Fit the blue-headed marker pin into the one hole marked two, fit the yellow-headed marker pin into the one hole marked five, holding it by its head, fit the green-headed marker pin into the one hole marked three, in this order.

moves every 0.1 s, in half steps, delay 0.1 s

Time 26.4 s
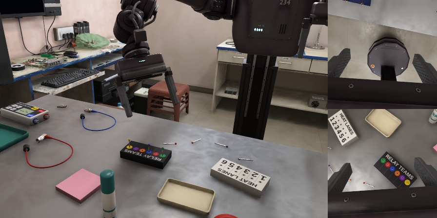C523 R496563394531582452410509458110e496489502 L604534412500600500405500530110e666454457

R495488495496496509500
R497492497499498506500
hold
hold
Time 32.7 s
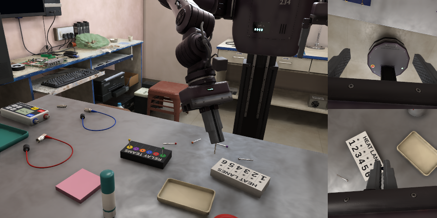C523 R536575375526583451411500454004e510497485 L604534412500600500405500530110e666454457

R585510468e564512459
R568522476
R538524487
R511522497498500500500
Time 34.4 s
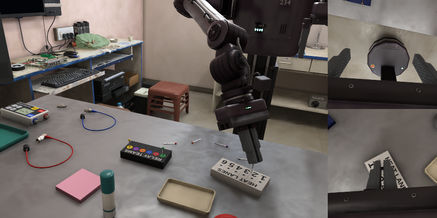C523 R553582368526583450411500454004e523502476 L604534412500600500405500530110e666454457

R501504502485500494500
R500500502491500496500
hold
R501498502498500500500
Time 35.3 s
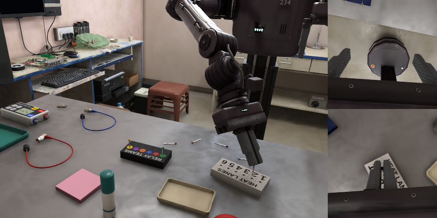C523 R553583368530576442411499454004e517505479 L604534412500600500405500530110e666454457

R501504504
R499504504
hold
R500500502
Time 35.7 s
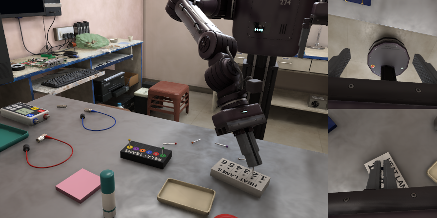C523 R553584368530576442411499454004e517506479 L604534412500600500405500530110e666454457

R501502502
R501504502
R501504502
R501506502
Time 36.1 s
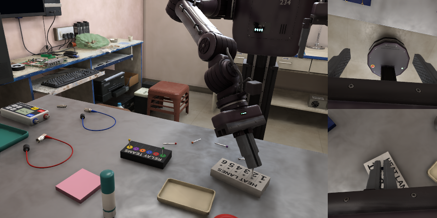C523 R553585368530576442411499454004e517506479 L604534412500600500405500530110e666454457

R501508504
R501508504
R501512504
R501514504
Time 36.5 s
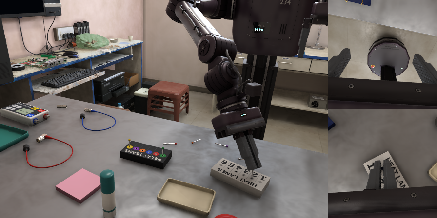C523 R553586368530575441411499454004e517507479 L604534413500600500405500530110e666454457

R500498502
R499498504
hold
hold
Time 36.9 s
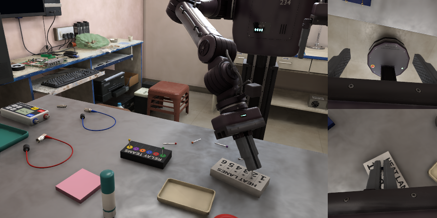C523 R553586368530576442411499454004e518507479 L604534412500600500405500530110e666454457

hold
hold
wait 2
R501500502
R501502502
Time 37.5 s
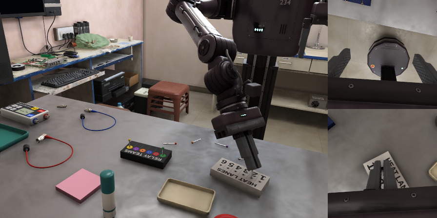C523 R553586368530576442411499454004e517507479 L604534412500600500405500530110e666454457

R501504504
R501506504
R501508504
R501510504
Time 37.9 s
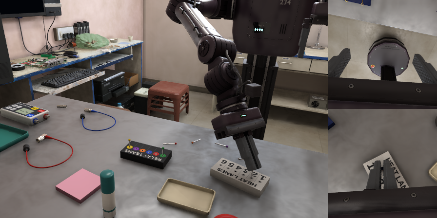C523 R553586368530576442411499454004e517507479 L604534412500600500405500530110e666454457

hold
R501510504
hold
R500496502500500500500
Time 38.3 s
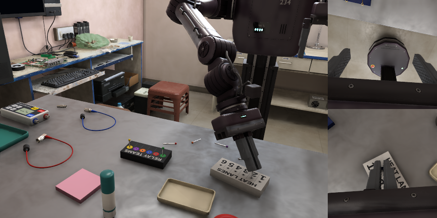C523 R553587368530575441411499454004e517508479 L604534412500600500405500530110e666454457

R501494504500500500500
hold
hold
hold
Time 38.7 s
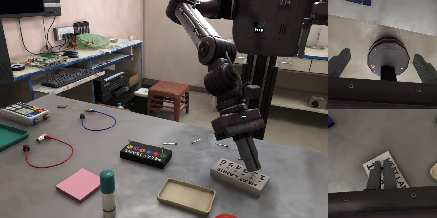C523 R553587368530576442411499454004e517508479 L604534412500600500405500530110e666454457

hold
R500498502
R500500502
R499502504
R501504504
R501504504
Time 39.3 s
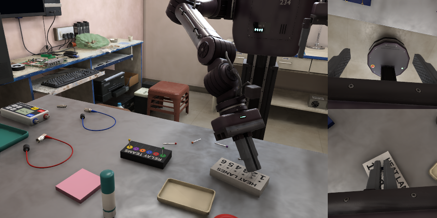C523 R553587368530576442411499454004e517508479 L604534412500600500405500530110e666454457

hold
R500502502502500500500
R500500502
hold
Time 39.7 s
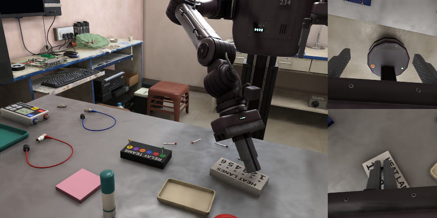C523 R553588368530576442411499454004e518508479 L604534412500600500405500530110e666454457

R501498502500500500514
hold
hold
hold
hold
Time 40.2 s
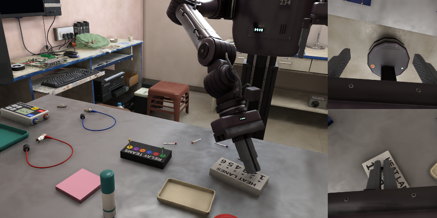C523 R553588368530576442411500454006e518508479 L604534412500600500405500530110e666454457

hold
hold
hold
R501484504
R497468505
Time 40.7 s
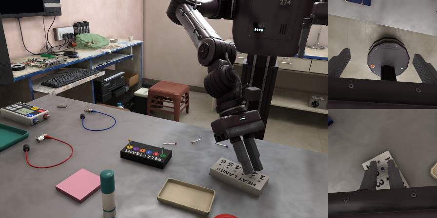C523 R553588368530576443411500454018e518508479 L604534412500600500405500530110e666454457

R479454511
R457450522
R429466533503500503500
R409490541505500503500e461484531
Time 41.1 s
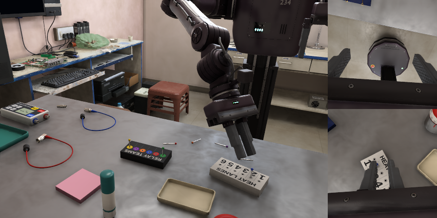C523 R546578371529576443411499454018e513503482 L604534412500600500405500530110e666454457

R402500543506500501500e465488530
R402500543506500501500
R404500543507500504500
R404500543507500504500
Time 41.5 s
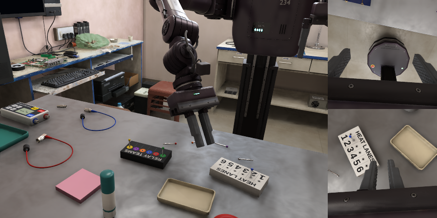C523 R524579380528580446411500454018e503500491 L604534412500600500405500530110e666454457

R402498543505500503500
R402500543505500503500e485494519
R404500543505500503500
R405498542505500503500
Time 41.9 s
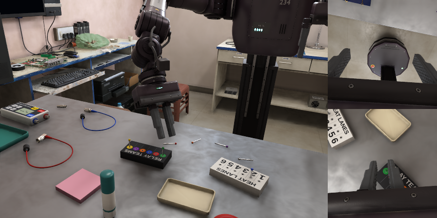C523 R502579389526582450411499454018e497498497 L604534412500600500405500530110e666454457

R413502540506500501500
R427502535504500501500
R450506524
R472508513
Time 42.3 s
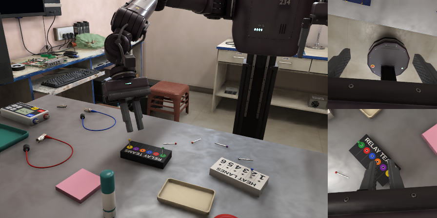C523 R484579397525584452411500454018e495499501 L604534412500600500405500530110e666454457

R490508508
R499504504
hold
hold
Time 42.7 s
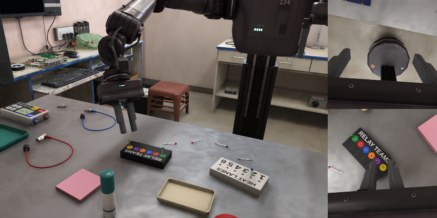C523 R481581398525584452411500454018e494500501 L604534412500600500405500530110e666454457

hold
hold
R506496501
R506496500
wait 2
R503498503
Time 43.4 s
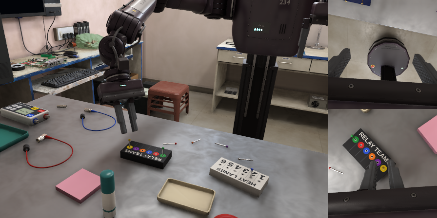C523 R482581397525584452411500454018e494500501 L604534412500600500405500530110e666454457

hold
R503504505
R503516505
R501526504
R501526502
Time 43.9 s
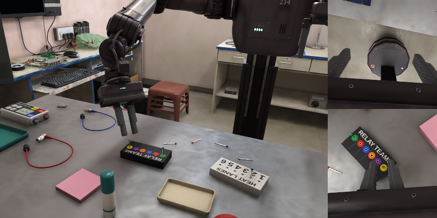C523 R482584398525584452411500454018e494501501 L604534412500600500405500530110e666454457

R503518503
R503510503
hold
hold
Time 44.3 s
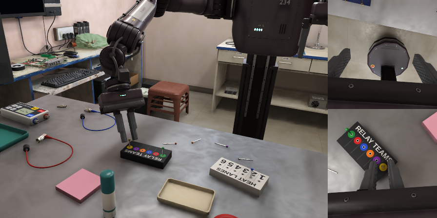C523 R481588398525584452411500454018e495504500 L604534412500600500405500530110e666454457

R503498503500500502482
hold
hold
hold
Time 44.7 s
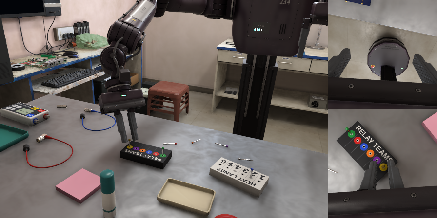C523 R482588398524584452411499454018e494504501 L604534412500600500405500530110e666454457

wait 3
R501498502
hold
hold
R503488503
R503476503
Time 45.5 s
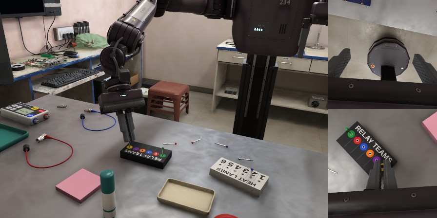C523 R481588398524584452411499454004e494504501 L604534412500600500405500530110e666454457

R504462501
R510452501
R535448492
R562450483
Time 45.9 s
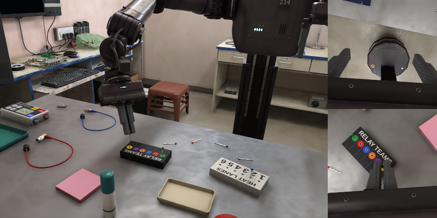C523 R482582398524584452411499454004e494500502 L604534412500600500405500530110e666454457

R585468474
R599490470
R604500467
R601500468
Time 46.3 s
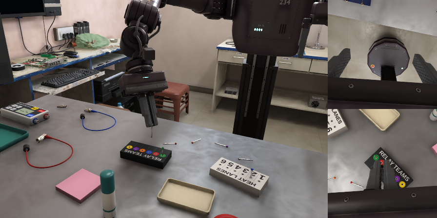C523 R499574392524585452411499454004e496497500 L604534412500600500405500530110e666454457

R601498468e536498458
R603500469
R603498469500500500500
R600502472
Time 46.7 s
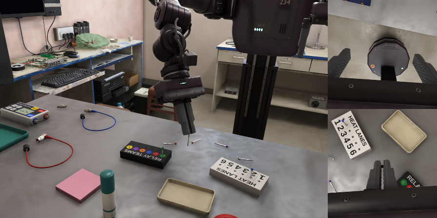C523 R521575384524584452411499454004e502496492 L604534412500600500405500530110e666454457

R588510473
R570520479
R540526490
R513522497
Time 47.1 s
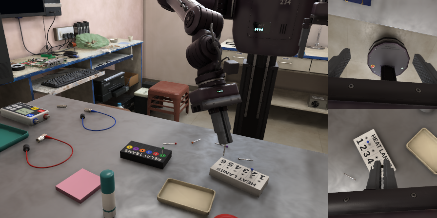C523 R540578378524585453411500454004e511499484 L604534412500600500405500530110e666454457

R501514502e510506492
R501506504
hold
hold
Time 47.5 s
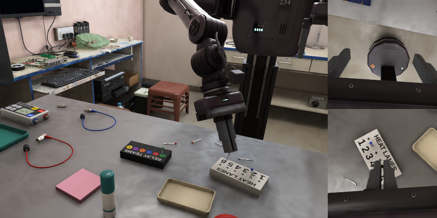C523 R542581378524585453411499454004e512500483 L604534412500600500405500530110e666454457

hold
R500500502
R500500502498500500500
R500500502491500496500
R500502502484500490500
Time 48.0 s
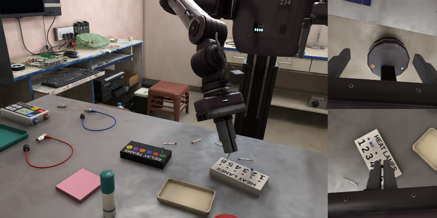C523 R542582378524585452411499454004e512501483 L604534412500600500405500530110e666454457

R500504502481500487500
R500504502480500489500
R500500500484498492500
R501498502491500496500
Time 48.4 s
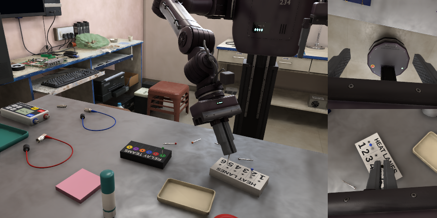C523 R542583377531575442411500454004e504505489 L604534412500600500405500530110e666454457

R501498502
hold
hold
hold
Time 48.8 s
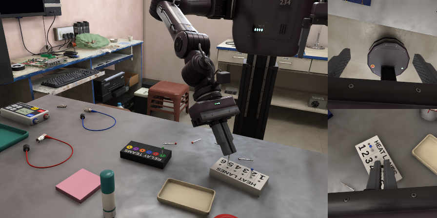C523 R542583377532572439411500454004e503507491 L604534412500600500405500530110e666454457

hold
hold
R500498502
R500500502
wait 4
R501500502
hold
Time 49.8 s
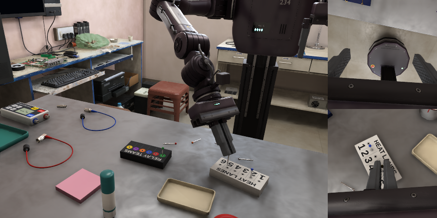C523 R541583377532572439411500454004e503507491 L604534412500600500405500530110e666454457

R502502500
R502502500
R501502502
R501502502
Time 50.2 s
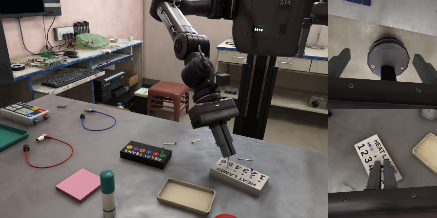C523 R541584377532572439411500454004e503508490 L604534412500600500405500530110e666454457

R501502502
R501504502
R501506502
R501508502
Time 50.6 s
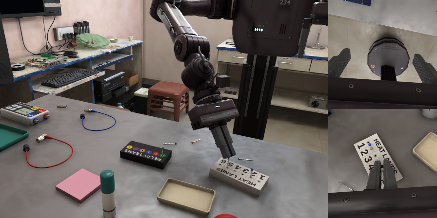C523 R541585377532572439411500454004e503508490 L604534412500600500405500530110e666454457

R501508502
R501508502
R501508502
R501504502
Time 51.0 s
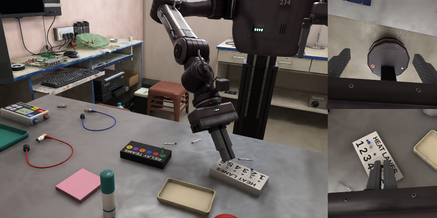C523 R541587377532572439411500454004e503509490 L604534412500600500405500530110e666454457

R501500502
hold
hold
R501500502500500500514
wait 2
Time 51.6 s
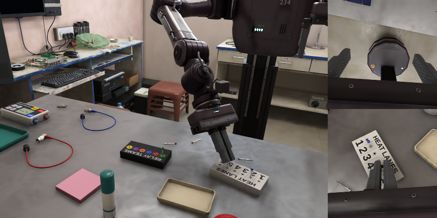C523 R541588377532572439411500454004e503510490 L604534412500600500405500530110e666454457

hold
hold
hold
hold
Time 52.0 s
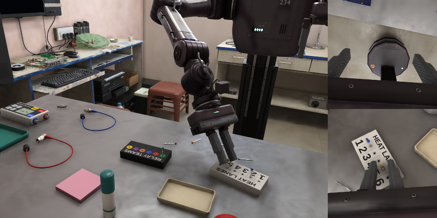C523 R542588377532572439411500454018e504510490 L604534412500600500405500530110e666454457

hold
R501484502
R497470503
R482454508503500503500
R461450515507500504500e494464507
